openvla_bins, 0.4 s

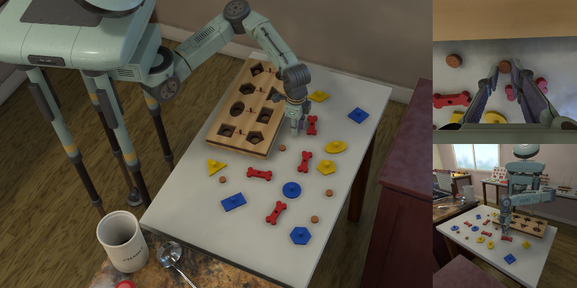R 274 -56 1914, 10 62 78, 41 -74 54, 22. Base. Camera 1501, -10 -62 -78

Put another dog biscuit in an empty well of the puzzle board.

125 117 116 128 128 128 34 128 128 128
